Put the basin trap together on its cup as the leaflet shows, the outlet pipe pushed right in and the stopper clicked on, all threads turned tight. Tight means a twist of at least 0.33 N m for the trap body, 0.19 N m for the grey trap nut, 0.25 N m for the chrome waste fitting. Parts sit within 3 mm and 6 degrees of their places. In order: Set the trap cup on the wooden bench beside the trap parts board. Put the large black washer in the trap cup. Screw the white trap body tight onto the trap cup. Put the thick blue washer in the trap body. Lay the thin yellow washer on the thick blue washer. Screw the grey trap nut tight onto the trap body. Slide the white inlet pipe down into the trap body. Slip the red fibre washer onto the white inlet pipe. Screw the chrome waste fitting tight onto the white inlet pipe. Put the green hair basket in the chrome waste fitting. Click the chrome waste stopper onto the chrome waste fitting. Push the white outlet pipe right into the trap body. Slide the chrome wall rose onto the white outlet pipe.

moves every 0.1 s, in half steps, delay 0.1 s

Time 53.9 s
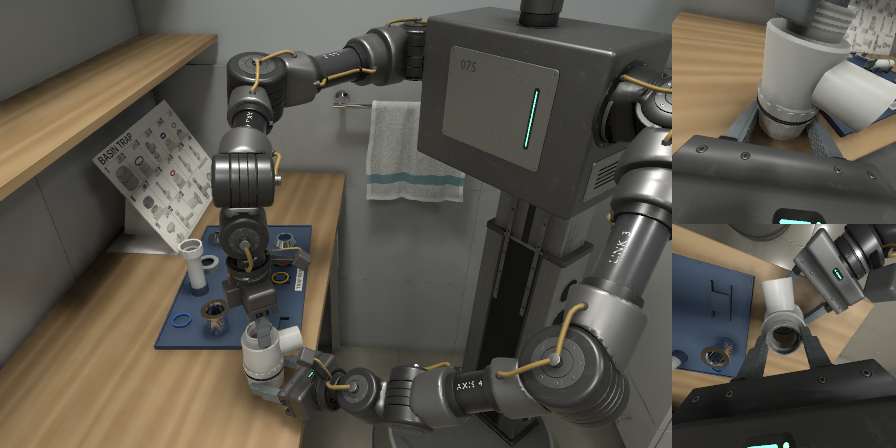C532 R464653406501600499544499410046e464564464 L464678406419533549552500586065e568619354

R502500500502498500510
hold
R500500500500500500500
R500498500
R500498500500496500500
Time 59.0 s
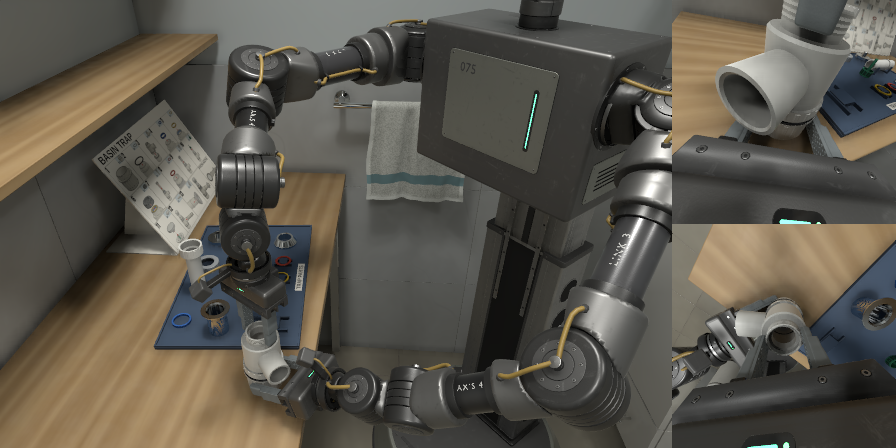C532 R464653406500600500423500564046e465561463 L464678406419533549552500586065e569619353

R500500500500618500500e498502502
R500500500500618500500e498502502
R500500500500618500500e498502502
R500500500500620500500e500494500
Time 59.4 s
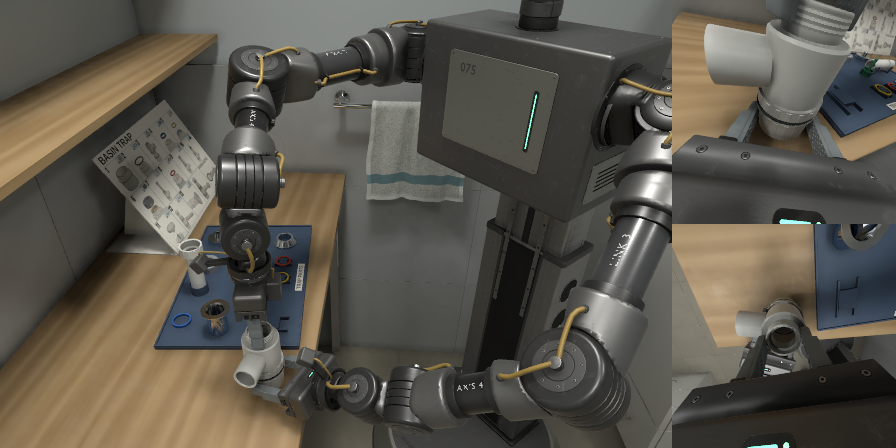C532 R464653406500600500506500600046e465561463 L464678406419533549552500586065e569619353

R500500500500620500500e502496500
R500500500500620500500e498500502
R500500500500618500500e498504502
R500500500500618500500e500502502
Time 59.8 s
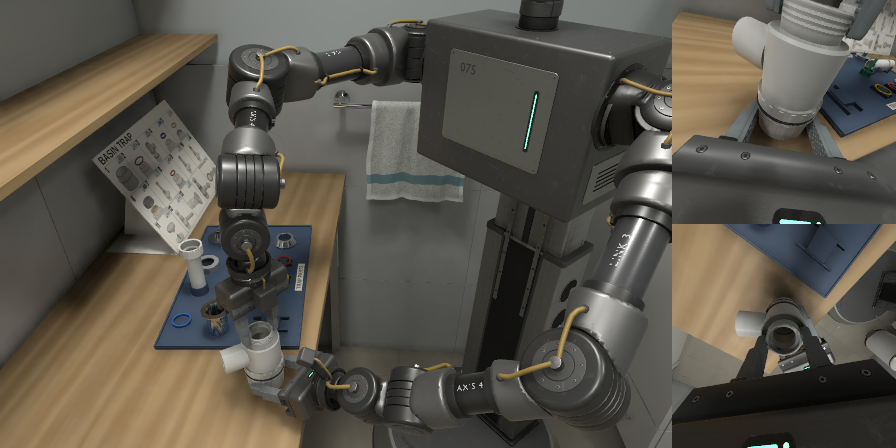C532 R464653406500600500579500562046e465561463 L464678406419533549552500586065e569619353

R500500502500620500500e498496502
R500500502500602500500
R500500500500572500500
R500500500500546500500e502498500
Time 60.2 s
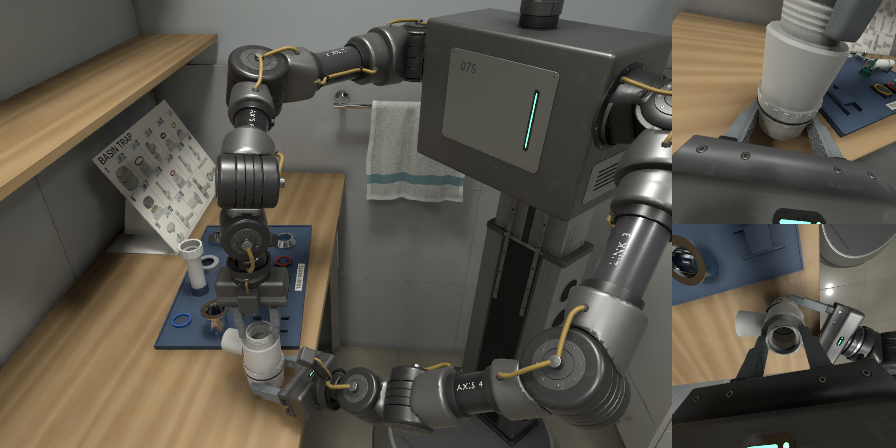C532 R464653407500600500600500491046e464561463 L464678406419533549552500586065e568619353

R500500500500530500500
R500500500500524500500e505486497
R500500500500522500500
R500500500500522500500
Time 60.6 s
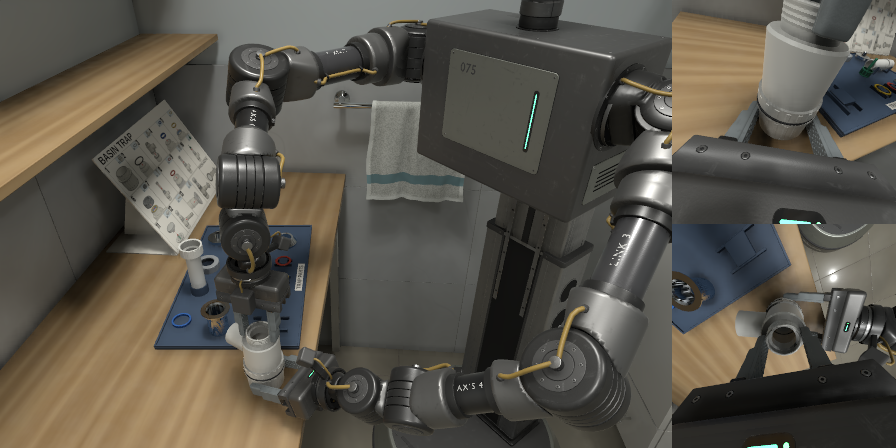C532 R464653406500600500596499471046e465561463 L464678406419533549552500586065e568619353

R500500500500522500500
R500500502500522500500
R500500502500520500500
R500500500500520500500
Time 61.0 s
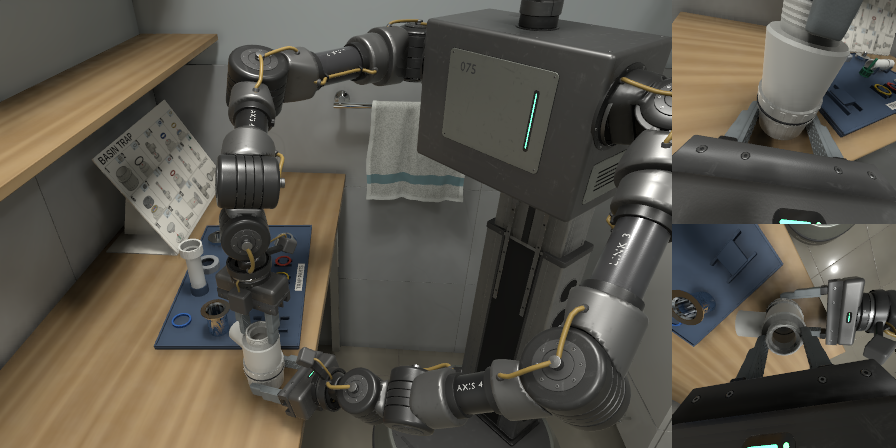C532 R464653406500600500589500455046e465561463 L464678406419533549552500586065e568619353

R500500500500522500500
R500500500500522500500
R500500500500522500500
R500500500500524500500
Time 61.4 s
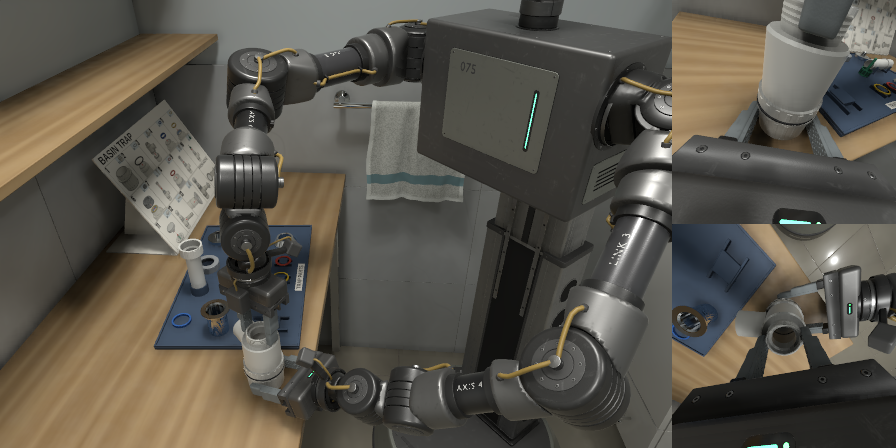C532 R464653406500600500582500443046e464562463 L464678406420533550553500585065e568619353

R500500500500498500500 L500500500500500500500
hold
hold
hold
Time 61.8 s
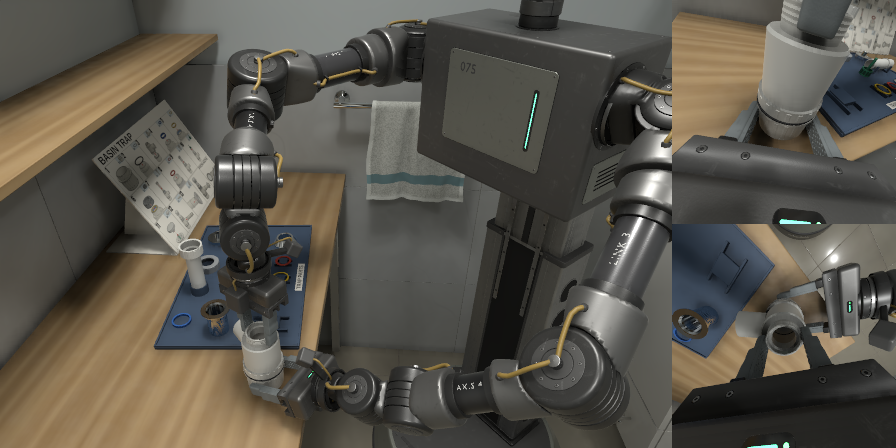C532 R464654406500600500581500441046e464563464 L464678406419533549552500585065e568619353

hold
R500500500500506500500
R500500500500514500500
R500500500500514500500
hold
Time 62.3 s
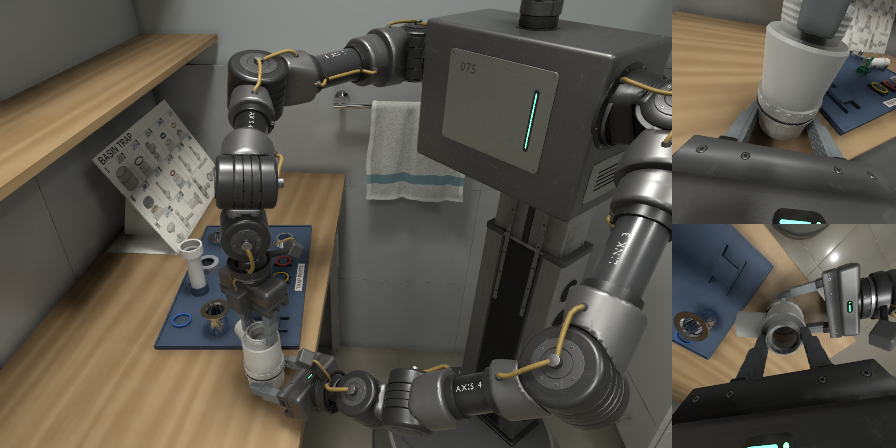C532 R464653406500600500579500439046e464563463 L464678406421532552555500584064e568619353

hold
R500500500500506500512 L500500500500494500514
hold
hold
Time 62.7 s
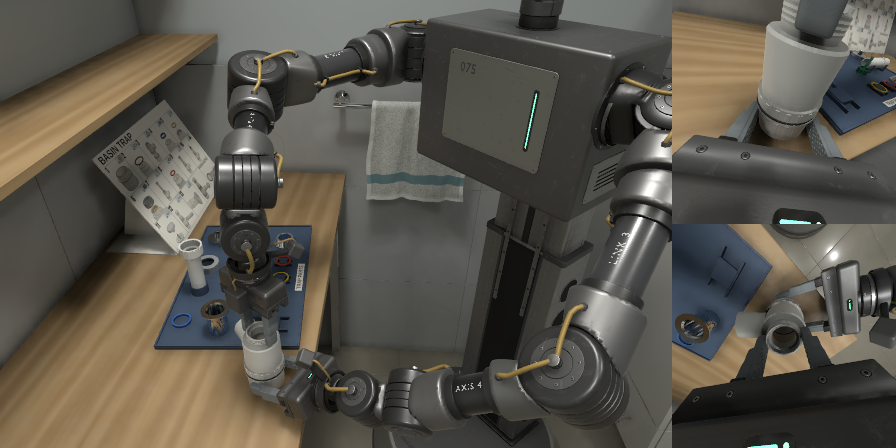C532 R464653406500600500578500437053e464563463 L464678406420532551554500584071e568618353

hold
R500496500
R500474502e500470502
R493454505e494450509
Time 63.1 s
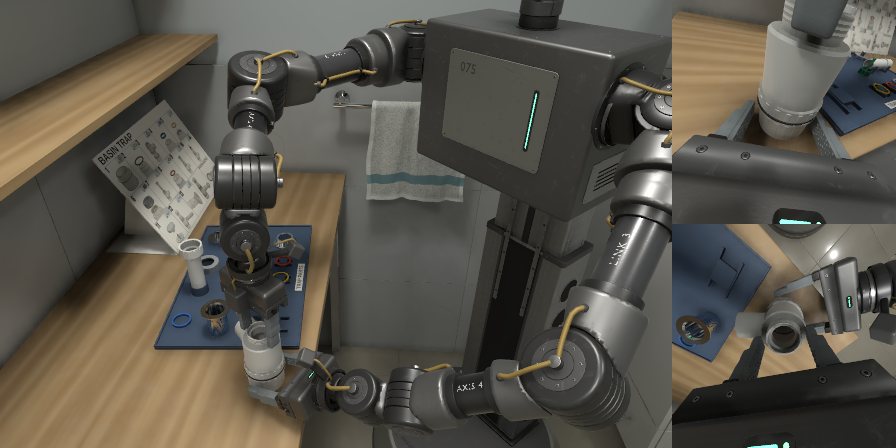C532 R464653406500600500577500436058e464563463 L464678406420532550553500585078e568619353

R464454520500506500500e485454524 L498500502498500500500
R434470539500512500500 L495500503498500498500
R408492556500514500500 L493502505499500496500
R399510565500512500500 L491504504499500496500
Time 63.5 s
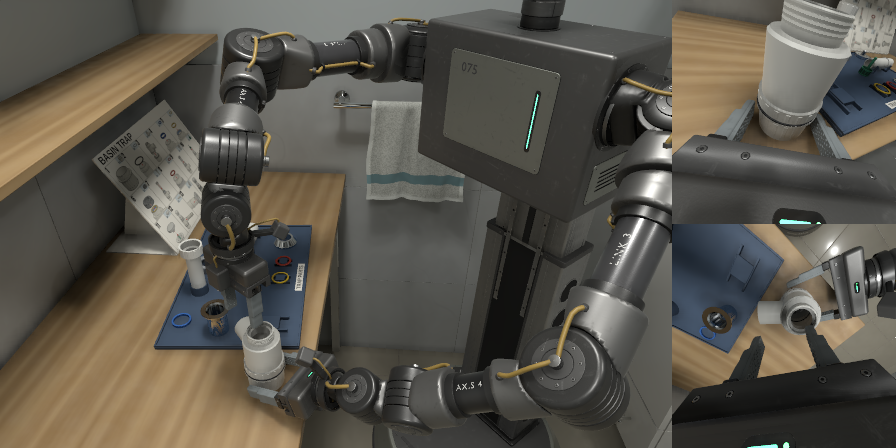C532 R455645411500600500573500432058e462555468 L464678407420533550553500585078e568619353

R398524567500512500500 L493504503
R402530567500512500500 L498502502498500498500
R410540569500512500500
R414548568500510500500
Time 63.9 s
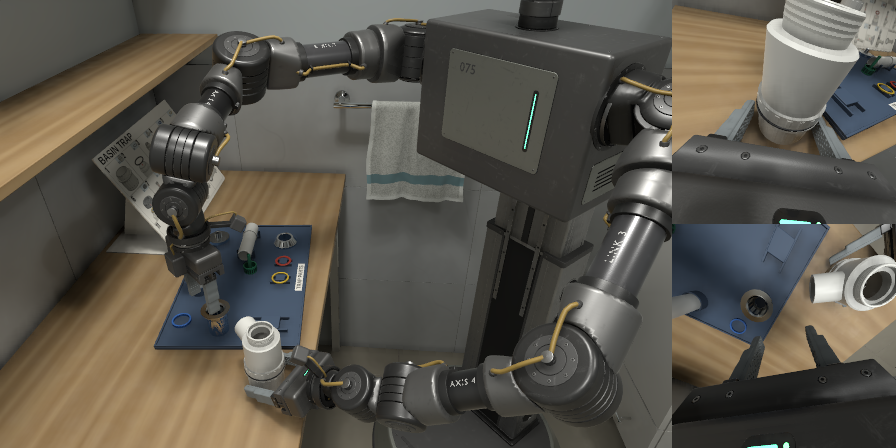C532 R434650425500600500567500426058e456558478 L462679407421536549553500585078e566618354

R421562567500510500500 L500500502
R427570564500510502500
R446576551500508502500
R461572537500508502500
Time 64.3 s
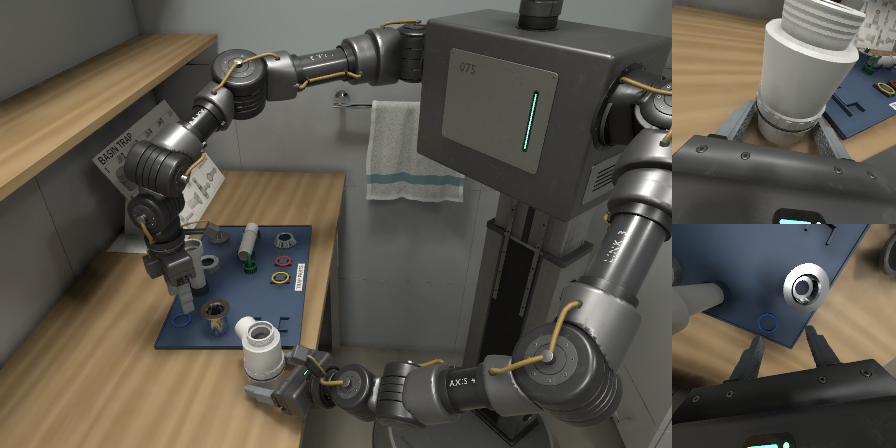C532 R419663439501600500561499421058e453568484 L462679407421536549553500585078e566618354

R480560521
R492546509
R498524502
R500508500
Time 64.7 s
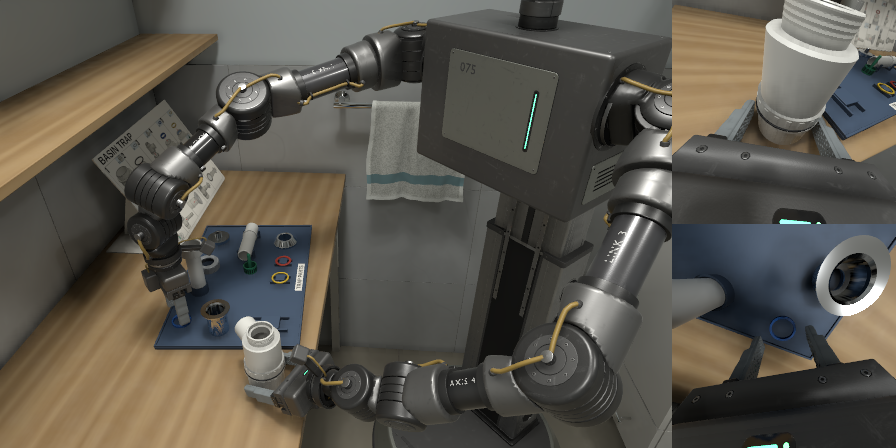C532 R415674443500600499559499419058e455578483 L462679407421536549553500585078e566618354

hold
hold
L500500500
R502504500502502500494 L500500500500500500460
R503510505502504500500 L500500500500500500460
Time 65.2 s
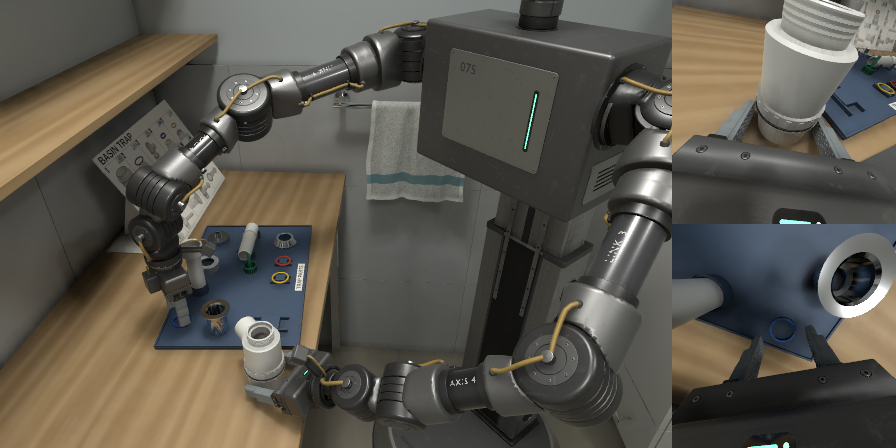C532 R415675443500600499559500419058e455579482 L462679407421536549553500585078e566618354

R503516505 L500500500500500500460
R501518504500504500500 L500500500500500500460
R502518500 L500500500500500500490
R500514500 L500500500500500500490
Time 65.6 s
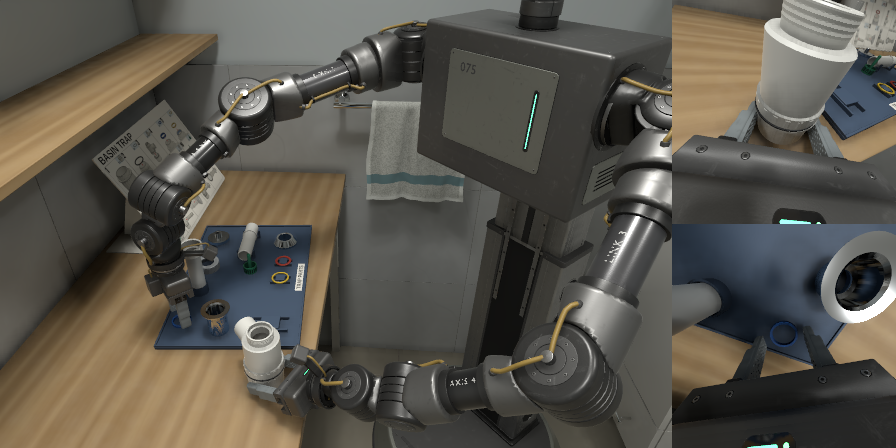C532 R415678444500600500557500418052e456581482 L462679407421536549553500585065e566618354

R500510500 L500500500500500500490
hold
hold
hold
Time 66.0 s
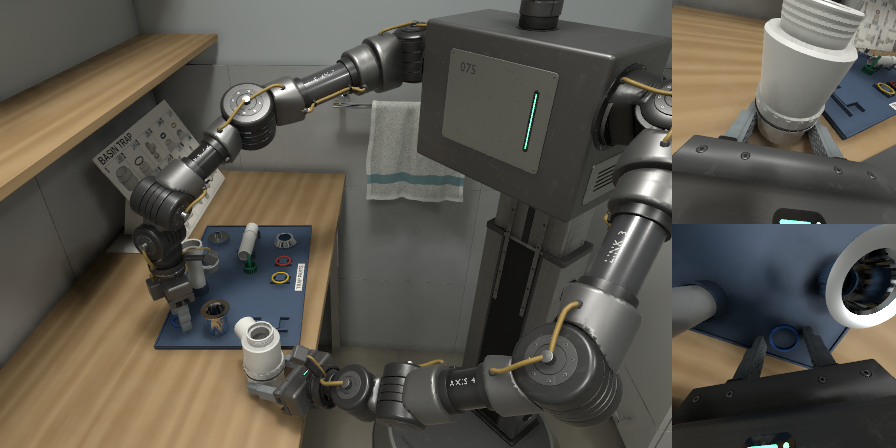C532 R415680444500600500557500418052e456583481 L462679407421536549553500585065e566618354

hold
hold
R500498500500500500483
hold
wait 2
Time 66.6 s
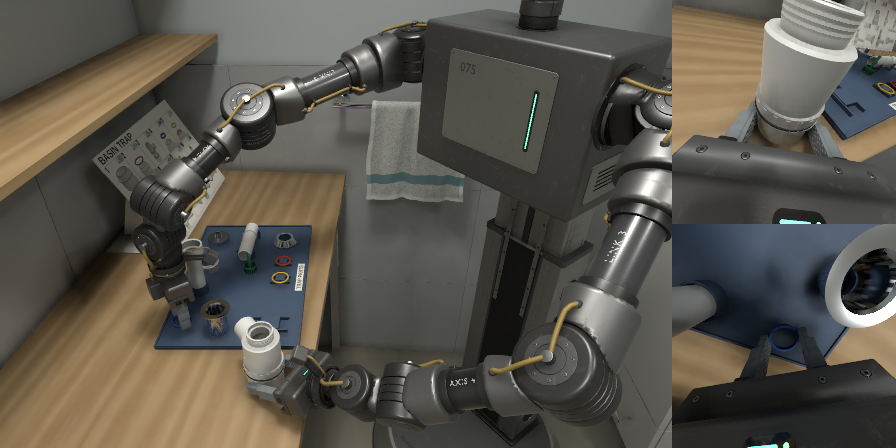C532 R415680444500600500557500418040e456582481 L462679407421536549553500585065e566618354

R502488498500498500500
R505466495500494500495
R514442480500486500500e487446506
R532428459500478498500
R549422442500472498500
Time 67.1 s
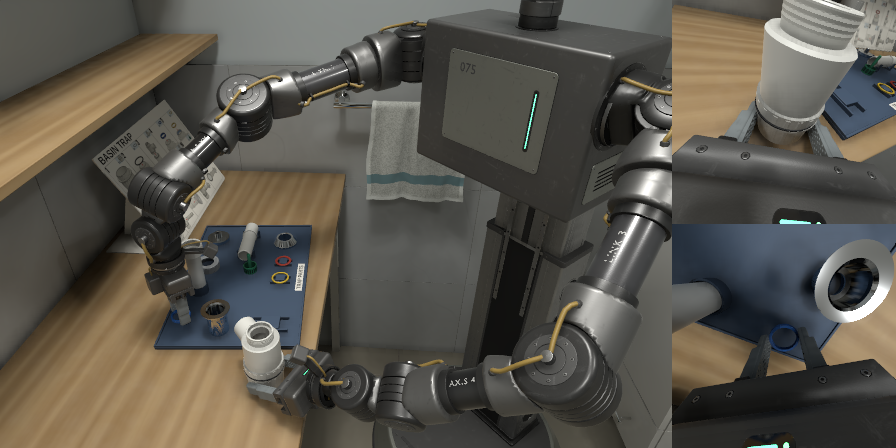C532 R416674442500600500561500421039e455577483 L462679407421536549553500585065e566618354

R557420431500470500500
R562422428500468500500
R565426424500468500500
R571434422500466498500
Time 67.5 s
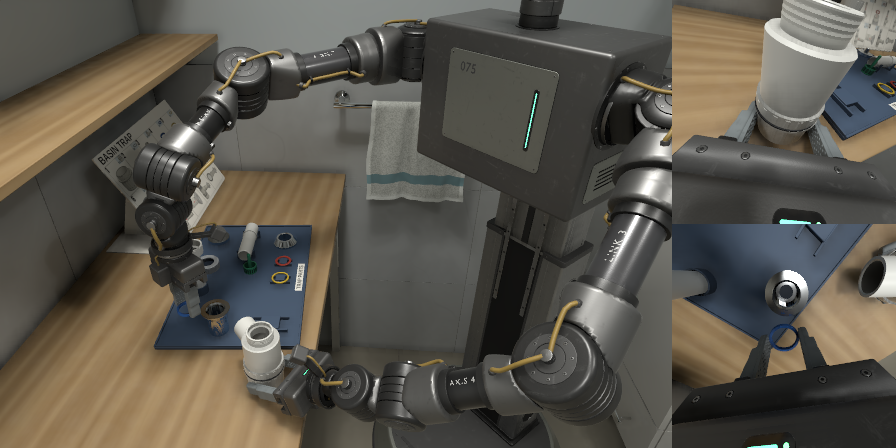C532 R427658429500600500576500435039e455564478 L462679407421536549553500585065e566618354

R576444418500464498500e538456440
R582460418500462500500
R587478416500462500500
R586496420500464500500
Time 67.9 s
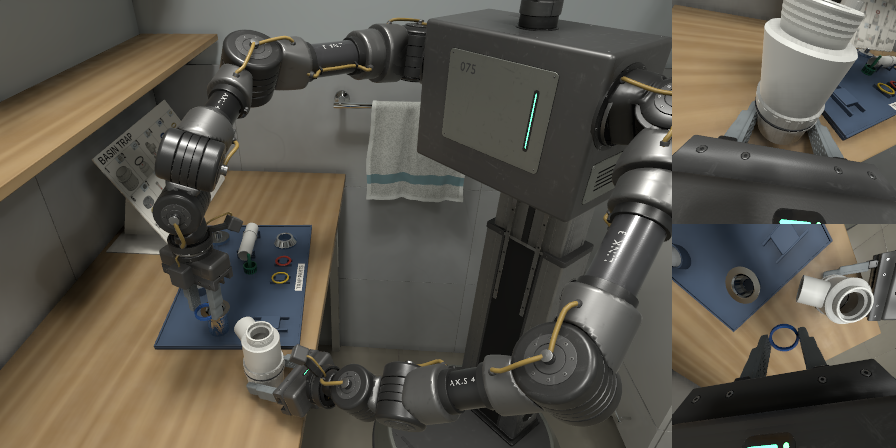C532 R442646412500600500590500456039e462556467 L462679407421536549553500585065e566618354

R578508429500466500500
R563510443500474500500
R544504457500482500500
R527498474500490500500
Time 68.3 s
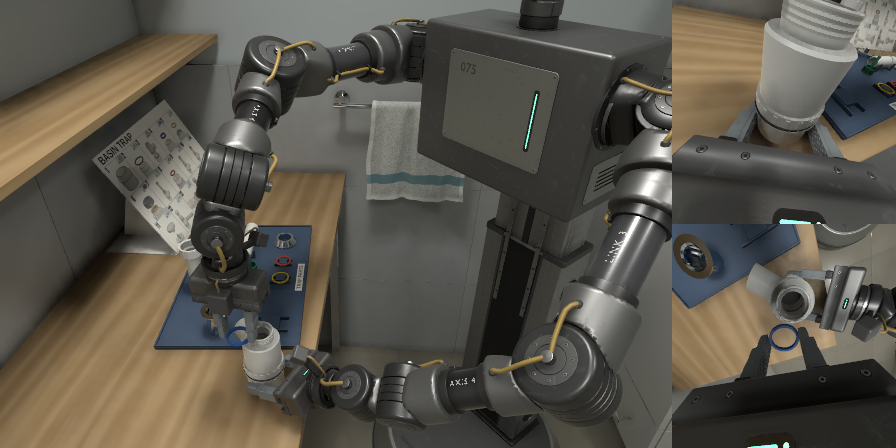C532 R458647398500600501598500478039e473556454 L462679407421536549553500585065e566618354

R512498490498494500500
hold
hold
hold
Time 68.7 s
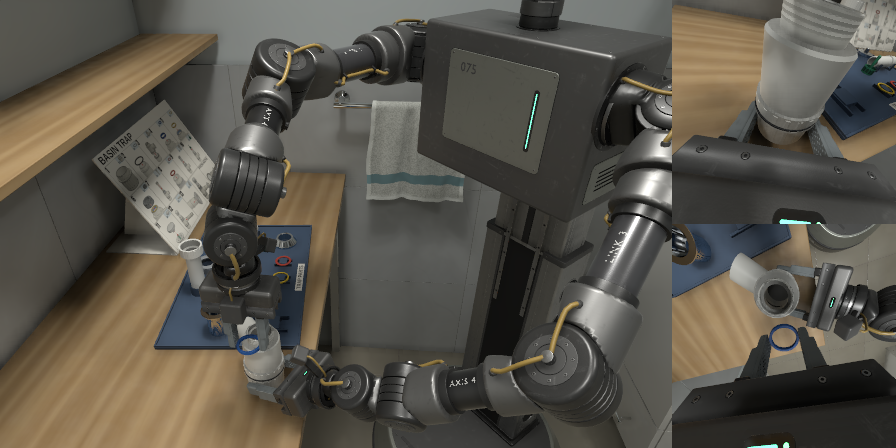C532 R462647394500600500599500483039e475557451 L462679407421536549553500585065e566618354

R503502517
R506504534
R508506546e464486540
R507506550
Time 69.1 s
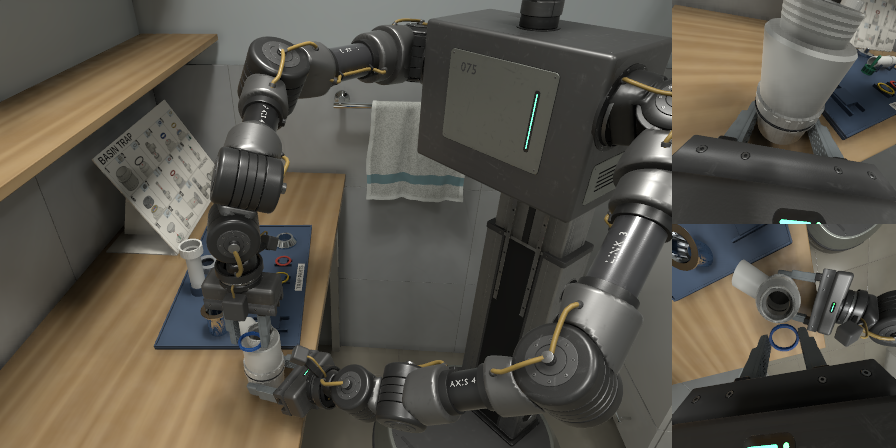C532 R462647397500600500599500483039e472556455 L462679407421536549553500585065e566618354

R507508542
R507508528
R505510515
R501508506
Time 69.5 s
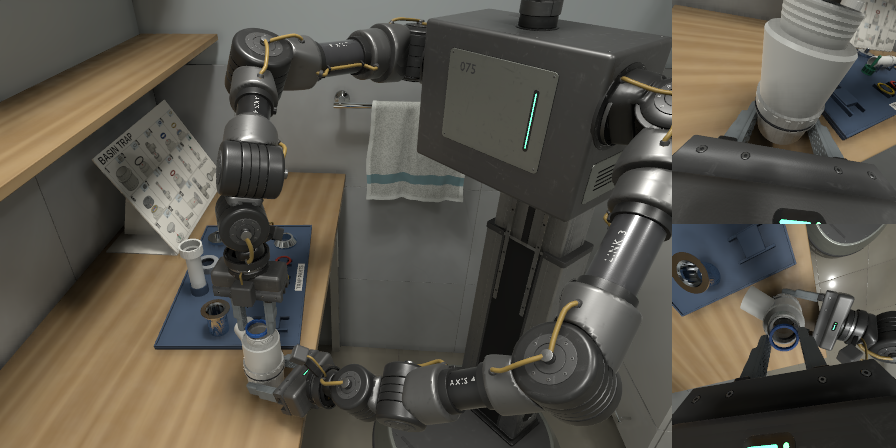C532 R464649406500600500599500483039e466555462 L462679407421536549553500585065e566618354

R500508502
R500508500
R500508500
R500506500
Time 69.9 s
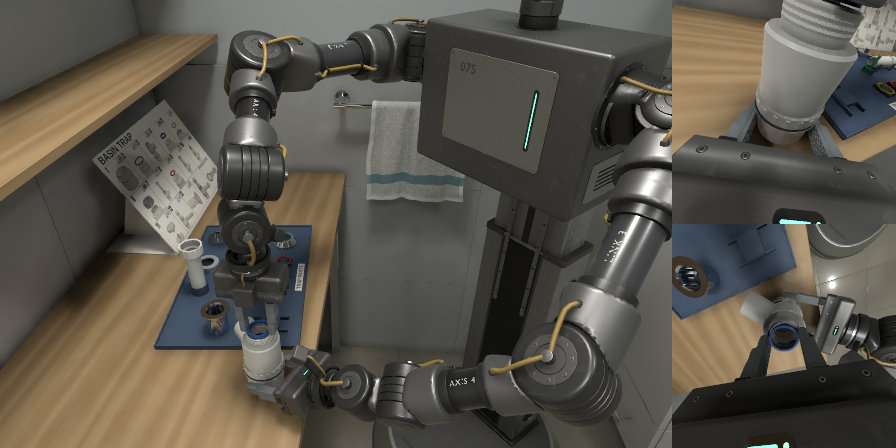C532 R464650406500600500599500483039e465556463 L462679407421536549553500585065e566618354

R500504500
hold
hold
R500500500
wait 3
R500500500500500500513
hold
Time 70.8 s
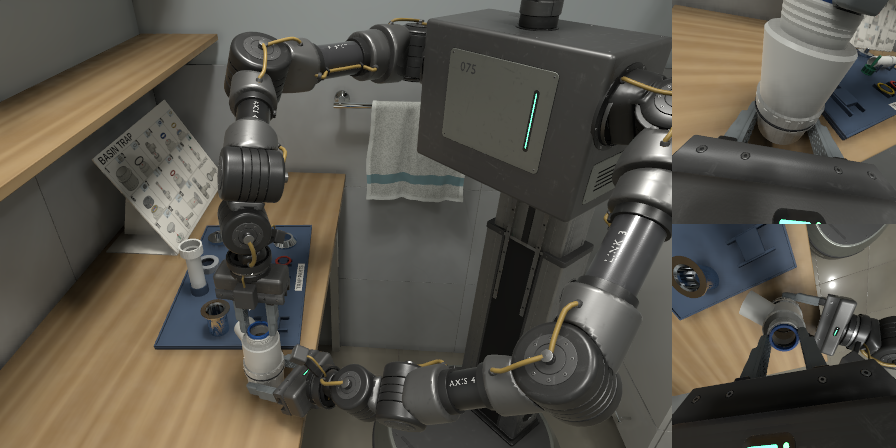C532 R464651406500600500599500483039e465556463 L462679407421536549553500585065e566618354

hold
R500500500
R500494502500496500500
R499478504500484500500
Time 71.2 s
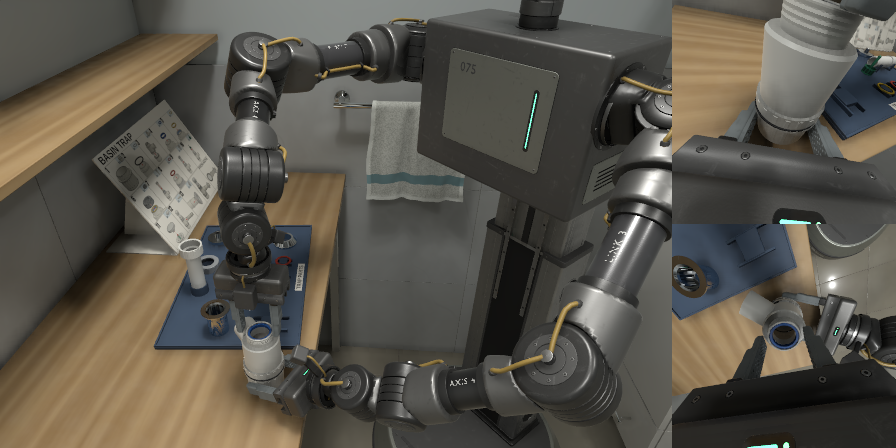C532 R464651406500600500599500483052e465556463 L462679407421536549553500585065e566618354

R499468514498464502500
R500472533494438501500
R500484553491418502500
R499496571489406504500e459466578
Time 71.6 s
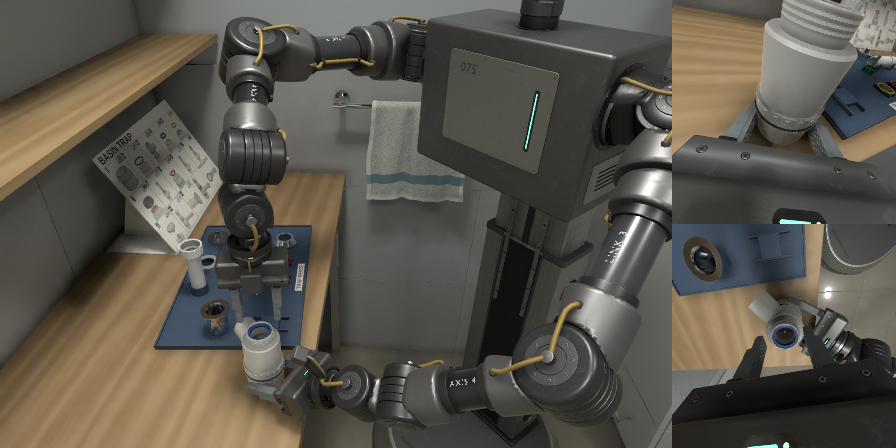C532 R464646409500600498600501507052e463551467 L462679407421536549553500585065e566618354

R502506580489400506500e463468581
R502514586491400506500
R502520588490400508500
R500522587490402510500
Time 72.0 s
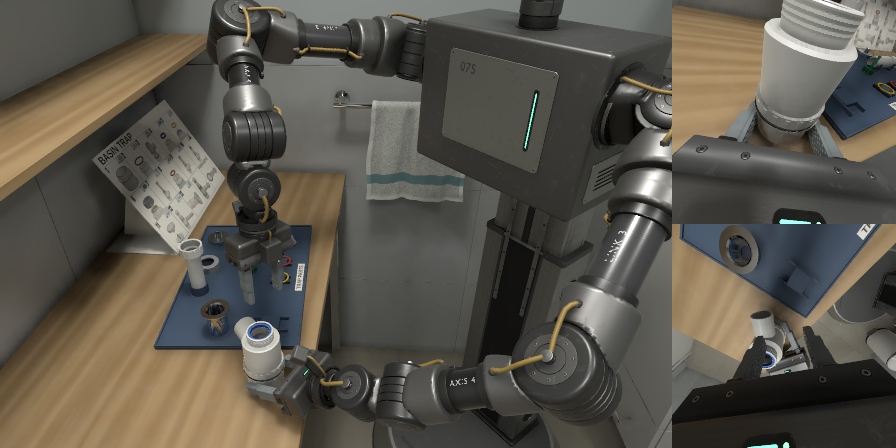C532 R464647427499599489566508575052e455545483 L462679407421536549553500585065e566618354

R500524589491400515500e468522598
R501528592491400517500e468544610
R501530592491400517500e475548613
R500530589490400519500e483548617
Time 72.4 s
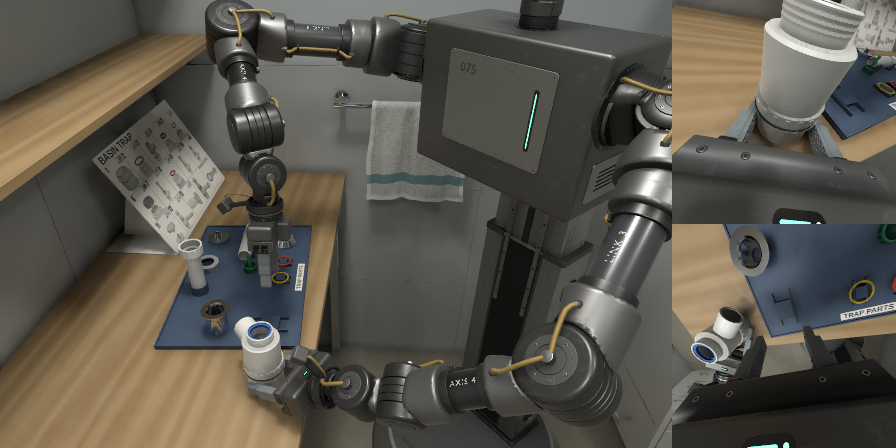C532 R464652445499598482501518598052e448549504 L462679407421536549553500585065e566618354

R500532587490400523500
R502534586489402524500e500546620
R503538584489402524500e508552620
R502540578491402527500
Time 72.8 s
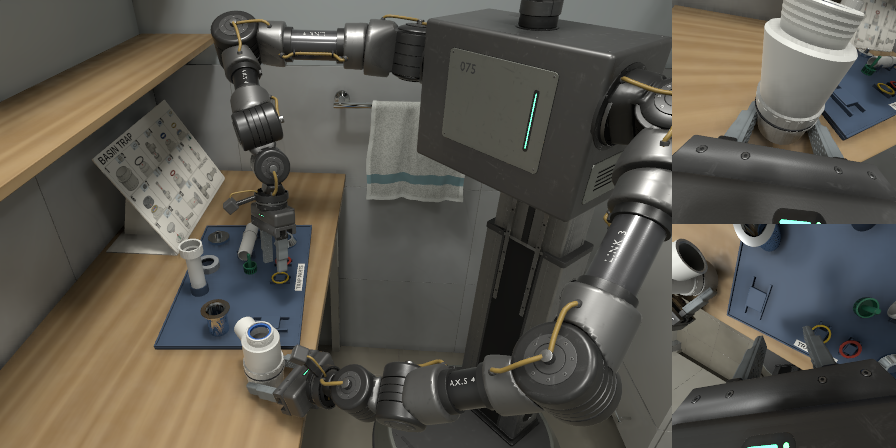C532 R464658461499597475443520579052e446558527 L462679407421536549553500585065e566618354

R500540567491406529500
R501544551491414527500e524546582
R500542533494430523500e520546557
R500538512495452517500
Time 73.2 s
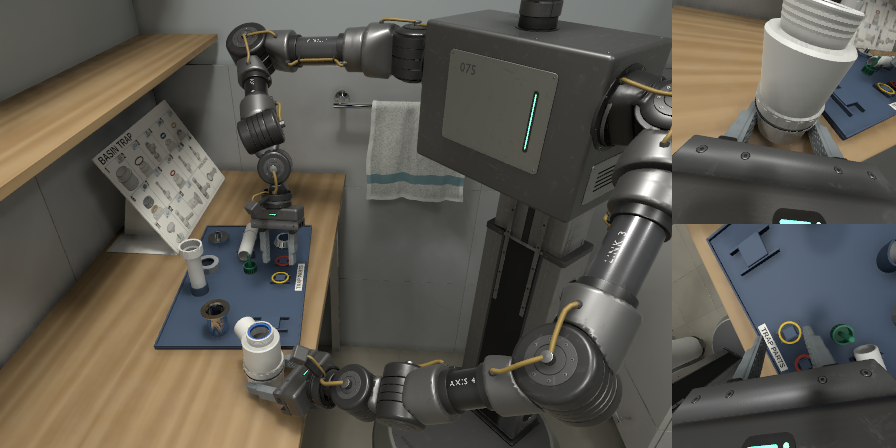C532 R465668476499595468402506520052e450568548 L462679407421536549553500585065e566618354

R500530500498472510500
R499514496499488504500
hold
hold
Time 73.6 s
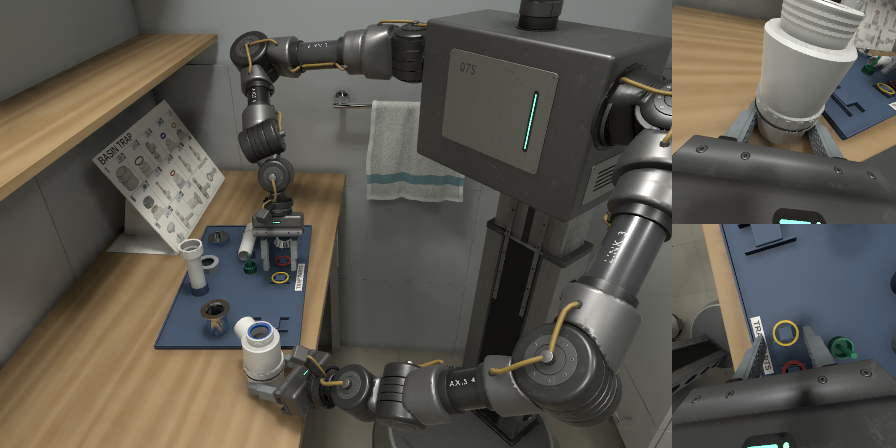C532 R465673476499594467400500502052e452573551 L462679407421536549553500585065e566618354

hold
R501508496
R499516492
R499520492
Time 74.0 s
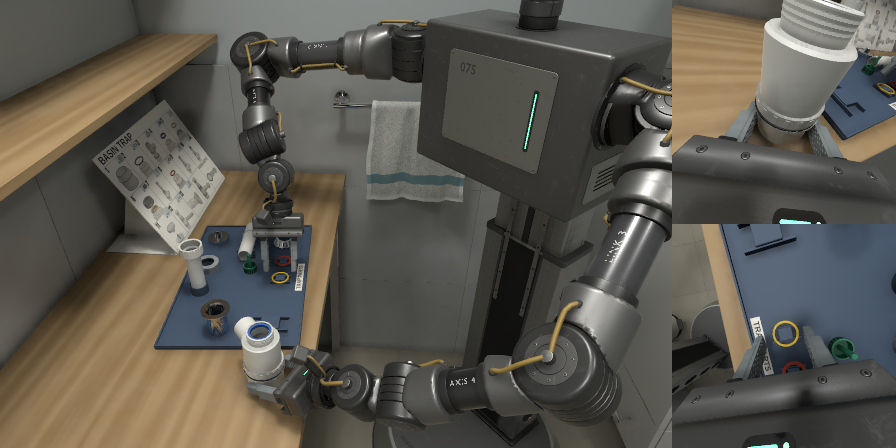C532 R465673476499594466400500503052e452573550 L462679407421536549553500585065e566618354

R499518492
R499516494
R499510496
R500506498
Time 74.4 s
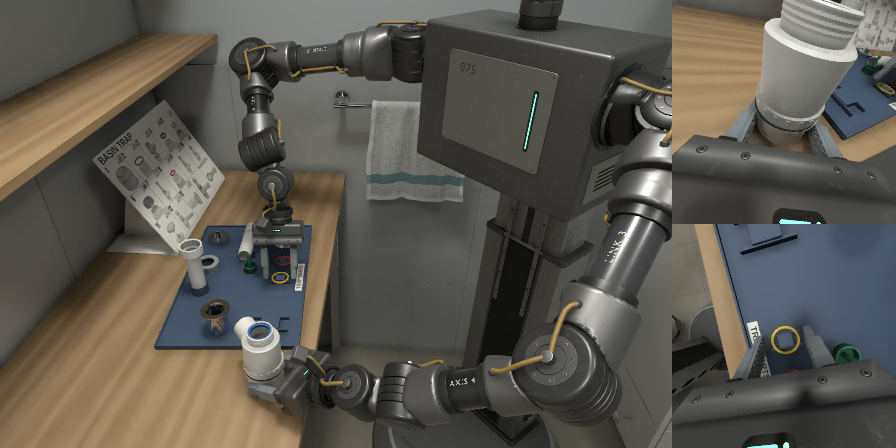C532 R464677474499594466400500503052e451576548 L462679407421536549553500585065e566618354

hold
hold
hold
R500498500498498500484
hold
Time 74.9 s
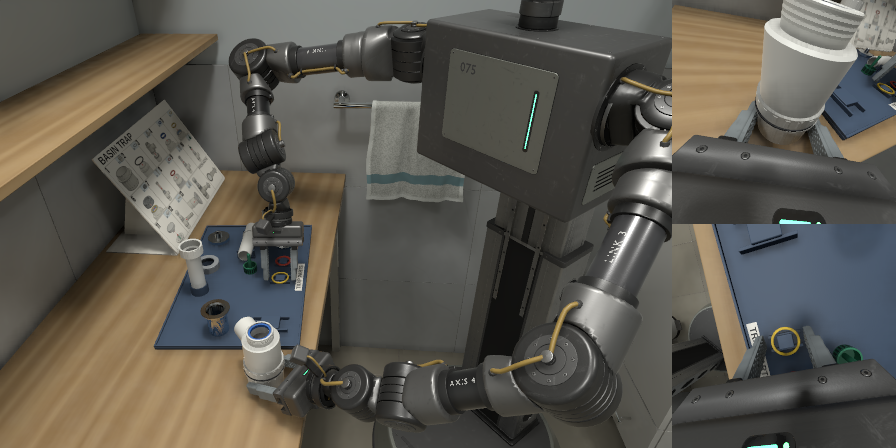C532 R464678474499594466400500503052e451576548 L462679407421536549553500585065e566618354

R500500500500500500500
hold
R500488500500500500495
R500464498
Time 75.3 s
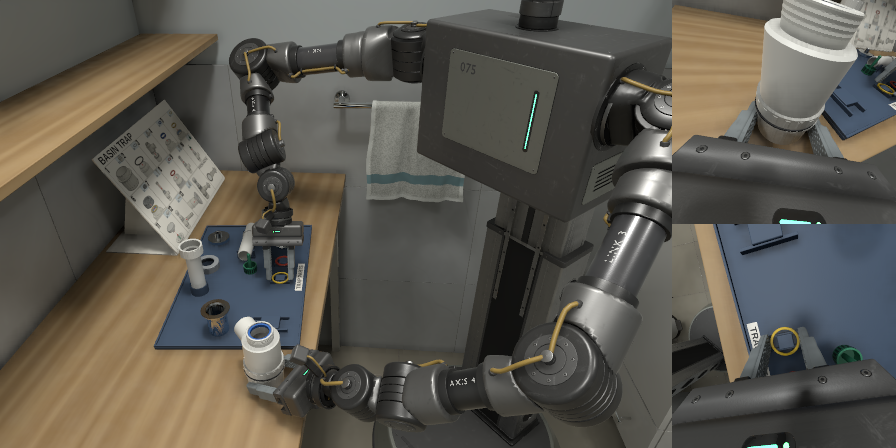C532 R464678474500594466400500502039e451576548 L462679407421536549553500585065e566618354

R499440482500496500500
R499428451500490500500
R496432420502486500500e476450422
R495444397502484500500
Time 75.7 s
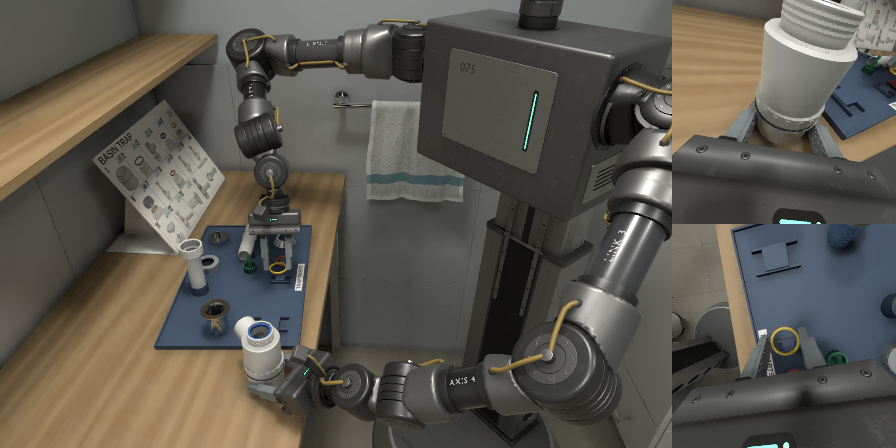C532 R464666468501594465400500498039e450571546 L462679407421536549553500585065e566618354

R495454385502482500500
R495460383500484500500
R494460381498484502500
R495462383500484500500
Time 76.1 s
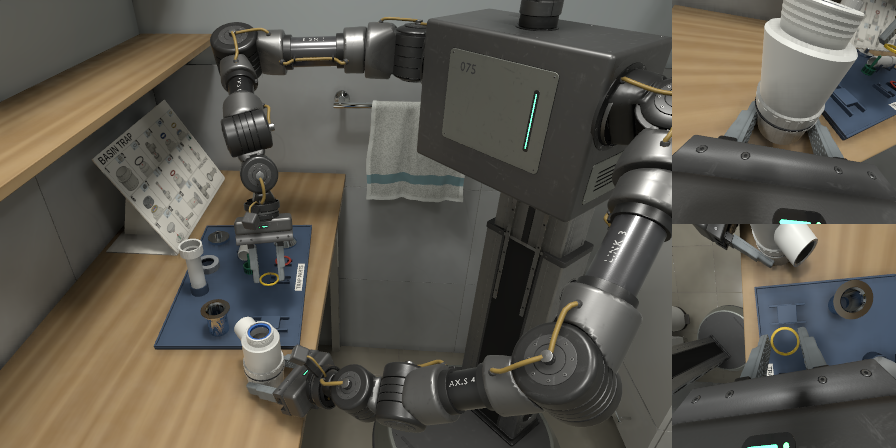C532 R463657448505594467401500487039e446563524 L462679407421536549553500585065e566618354

R494462389500486500500
R496466400500488500500e513472409
R497470418498490502500
R497474440498492502500
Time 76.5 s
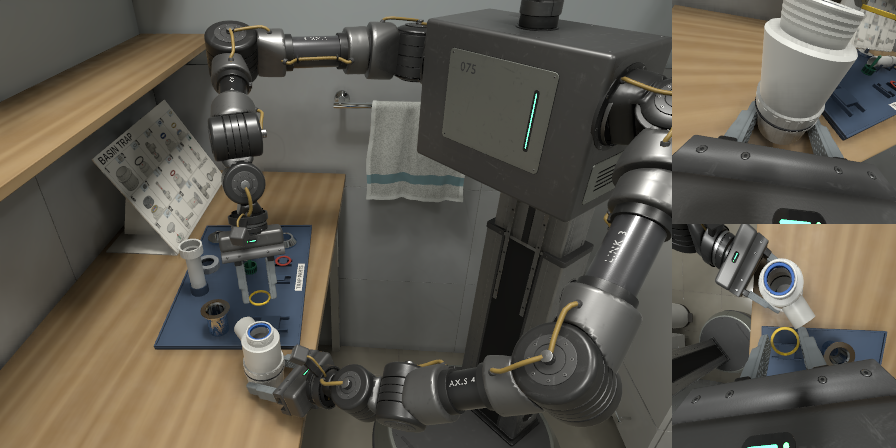C532 R462649423508594467403500476039e447558504 L462679407421536549553500585065e566618354

R498484465
R499492486
hold
hold
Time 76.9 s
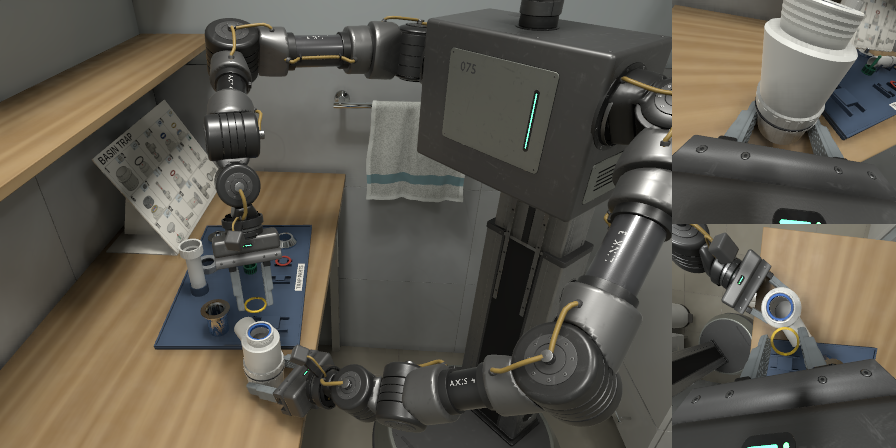C532 R461646417509594467404500474039e449556496 L462679407421536549553500585065e566618354

hold
R503502484
R508504467
R513508454
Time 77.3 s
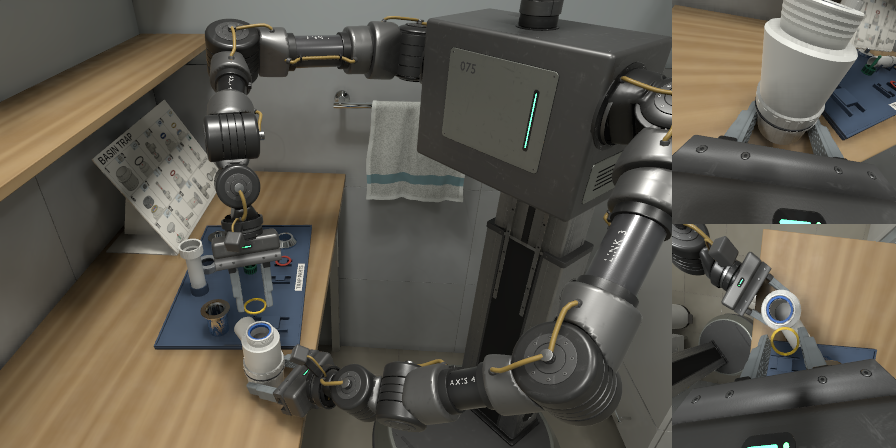C532 R462646415509594467404500474039e449556495 L462679407421536549553500585065e566618354

R513510452
R511510461
R509508475
R504506489
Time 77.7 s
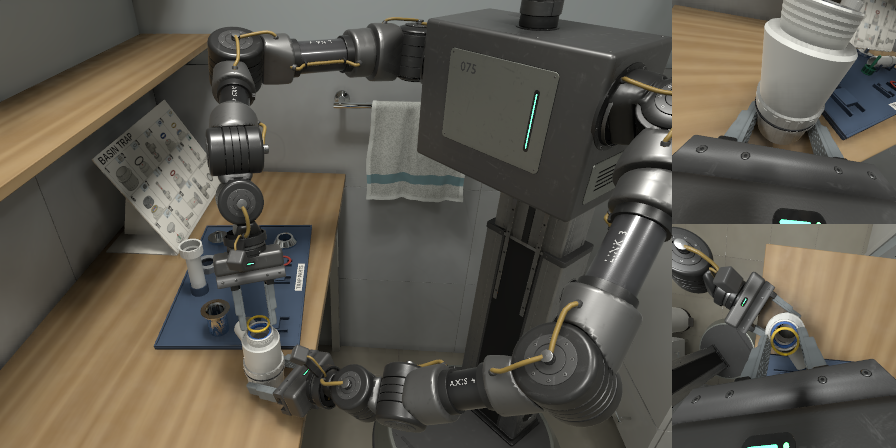C532 R464648406509594467404500474039e452558486 L462679407421536549553500585065e566618354

R501504494
R500504498
R500506500
hold
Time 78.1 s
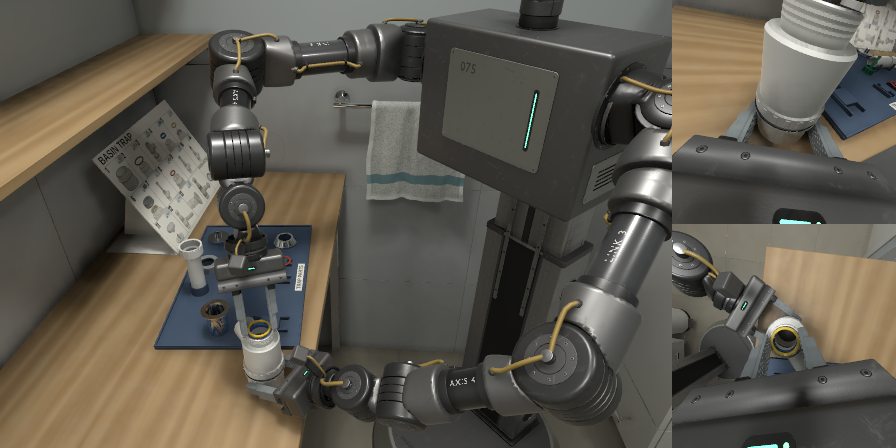C532 R464649405509594467403500474039e453559485 L462679407421536549553500585065e566618354

hold
hold
R500500500500500500529
hold
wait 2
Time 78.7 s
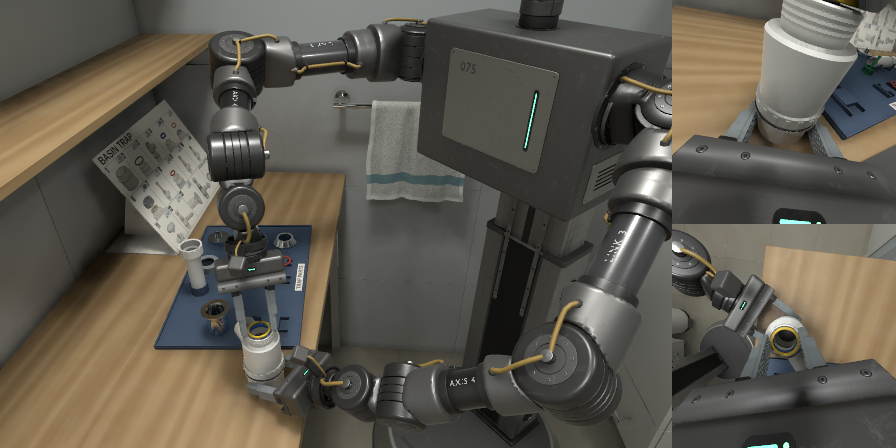C532 R464650405509594467403500474041e453559485 L462679407421536549553500585065e566618354

hold
hold
R499486508500504498500
R492464521501508496500
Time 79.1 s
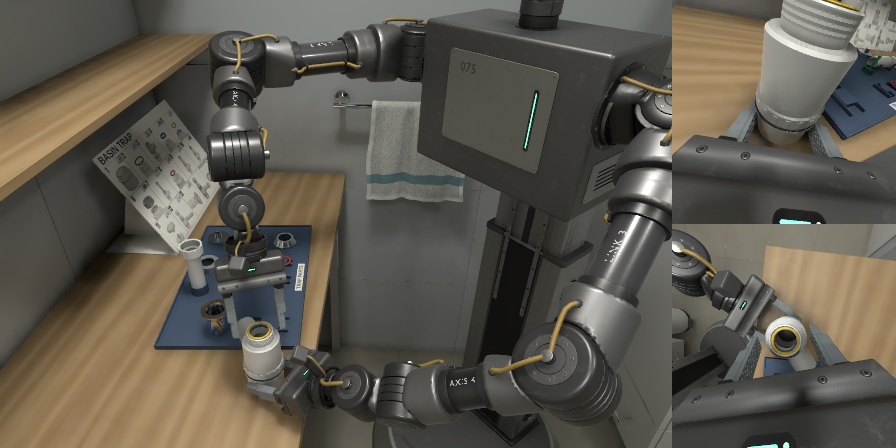C532 R464650405509594467403500474068e453559485 L462679407421536549553500585065e566618354

R478446543501518494500
R465438571504526491500
R454440593506534489500
R449448609510538490500
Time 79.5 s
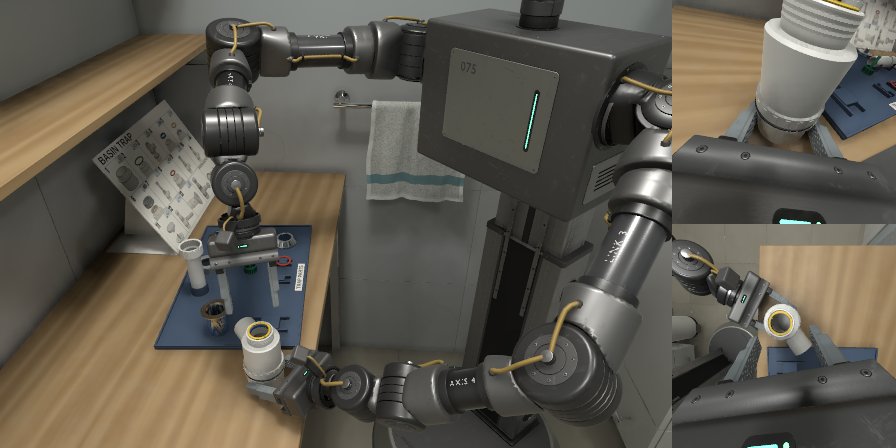C532 R460640413509594467401504485068e450554494 L462679407421536549553500585065e566618354

R446462618512540490500e490466598
R445478622516540491500
R444496626518540491500
R446512626520540493500
